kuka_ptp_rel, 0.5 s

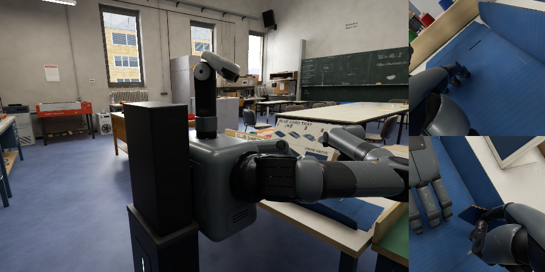R joints 72 53 -61 90 81 -81 21, 627 -144 881, -34 -18 -92, 80 46 -38, 0, tips 36 77 94, 30 110 121, 6 40 65, -13 38 59. L joints 57 41 -52 91 91 -66 -37, 587 14 800, 1 -1 -100, -4 100 -1, 96, tips 17 37 106, 32 -130 106, 6 -131 108, -21 -131 104. Torso joints 528. Base. Camera -327 -502 1292, 58 79 -22, 80 -59 -2

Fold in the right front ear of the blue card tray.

R: PTP_REL {A1 -1.67, A2 7.19, A3 0.70, A4 4.90, A5 2.70, A6 0.67, A7 -1.96}
R: SET_index({index_x 0.2, index_y 0.4, index_z -0.1})
L: PTP_REL {A1 0.00, A2 0.00, A3 0.02, A4 -0.04, A5 0.03, A6 -0.01, A7 -0.05}
L: SET_thumb({thumb_x 0.3, thumb_y 1.0, thumb_z -0.5})
